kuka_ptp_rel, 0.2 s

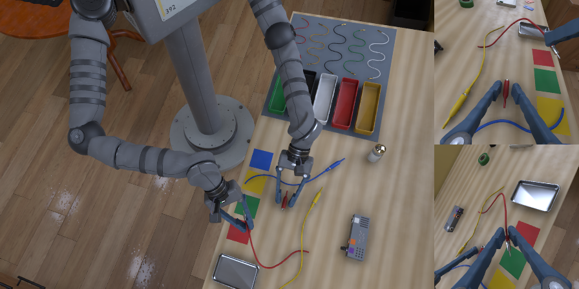R joints 59 43 -70 88 62 -68 -87, 714 -259 79, 61 7 -79, -31 -89 -32, 8. L joints 49 -3 -40 50 65 -61 164, 720 -105 19, 39 -58 -71, -83 -56 0, 24. Camera 867 -335 1057, -39 15 -91, 60 79 -12

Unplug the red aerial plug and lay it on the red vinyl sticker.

R: PTP_REL {A1 2.13, A2 -1.66, A3 -1.60, A4 -4.40, A5 4.74, A6 -1.97, A7 -9.29}
R: GRIP(0.0)
L: PTP_REL {A1 -0.04, A2 0.22, A3 0.06, A4 0.44, A5 0.10, A6 -0.33, A7 0.24}
L: GRIP(24.2)
